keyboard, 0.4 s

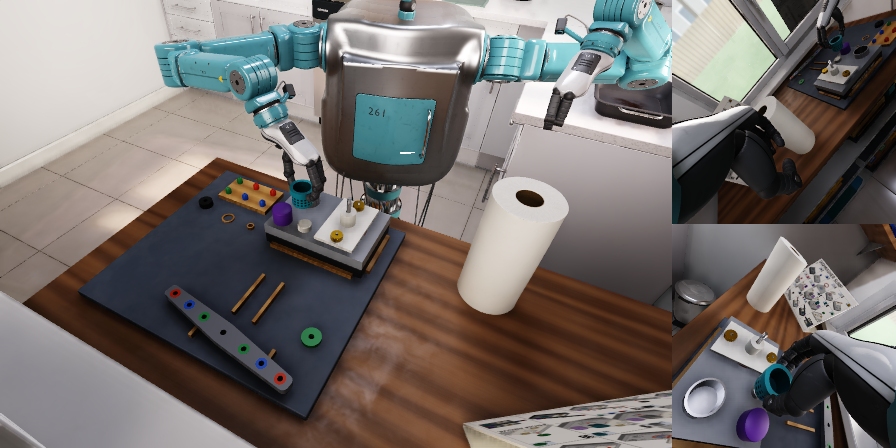R -55 482 620, 0 100 -1, 73 0 -68, 44, tips 15 16 124, 24 75 125, 6 75 125. L 426 370 683, 0 100 1, 62 -1 79, 12, tips 17 -27 106, 18 -66 108, 7 -43 74. Base. Camera 650, 2 68 73, 100 -2 0

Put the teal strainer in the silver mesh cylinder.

R> d7 f17 w65 q3 x15
